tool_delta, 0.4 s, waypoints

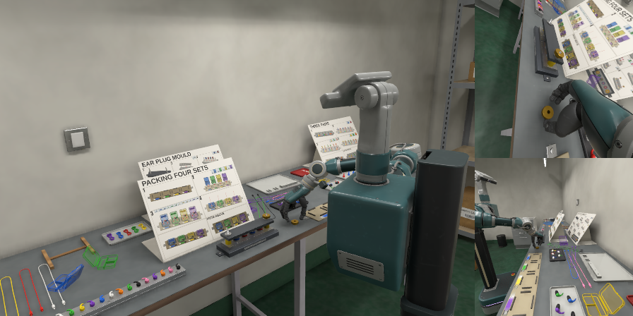R 206 637 1307, -1 100 1, -99 -1 -11, 42, tips 15 18 124, 24 75 125, 6 76 125, -10 40 66, -21 39 59. Base. Camera 668, -1 27 96, 100 5 0

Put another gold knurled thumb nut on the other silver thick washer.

R500498519500500500501t500500500m500500500r500500500l500500500 B500500500
